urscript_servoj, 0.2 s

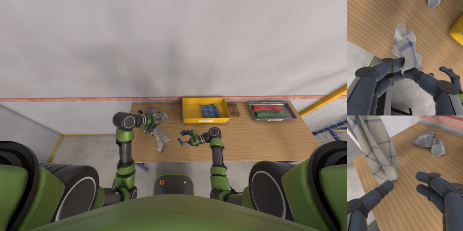R joints 7 -12 101 68 -109 18, 410 -54 194, 41 74 -54, 84 -54 -10, 35, tips 0 -27 146, 12 25 147, -12 25 147. L joints -3 -9 141 36 -96 137, 405 128 338, 13 -8 -99, 49 -86 13, 0, tips 0 6 142, 12 -6 145, -12 -5 144. Torso joints 837. Base. Head 0 58. Camera 101 0 978, 53 0 -85, 0 -100 0
servoj([0.1207, -0.2113, 1.7549, 1.1847, -1.9013, 0.3097]) # right
rq_move(185) # right
set_thumb([0.000, -0.027, 0.146]) # right
set_index([0.012, 0.025, 0.147]) # right
set_middle([-0.012, 0.025, 0.147]) # right
servoj([-0.0552, -0.1609, 2.4524, 0.6336, -1.6747, 2.3915]) # left
rq_move(255) # left
set_thumb([0.000, 0.006, 0.142]) # left
set_index([0.012, -0.006, 0.145]) # left
set_middle([-0.012, -0.005, 0.144]) # left
set_torso([0.837])
set_base([0.000, 0.000, 0.0000])
set_head([-0.0008, 1.0136])

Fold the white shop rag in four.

servoj([0.0669, -0.1376, 1.5562, 1.1574, -1.8894, 0.0692]) # right
rq_move(180) # right
set_thumb([0.000, -0.028, 0.146]) # right
set_index([0.012, 0.027, 0.147]) # right
set_middle([-0.012, 0.027, 0.147]) # right
set_thumb([0.000, -0.016, 0.128]) # left
set_index([0.012, 0.012, 0.135]) # left
set_middle([-0.012, 0.011, 0.135]) # left
set_base([0.000, 0.000, 0.0001])
